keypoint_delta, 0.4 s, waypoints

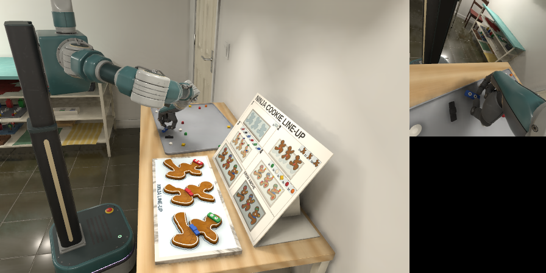R -142 533 1081, -1 100 0, -80 -1 60, 3, tips 18 33 107, 18 58 108, 7 44 65, -10 41 59, -22 40 53. Base. Camera 554, 2 46 89, 100 -5 0

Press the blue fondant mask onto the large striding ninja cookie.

R532469432491501498506501500t500501498i501495498m500501499r500501499l500500499 B500500500
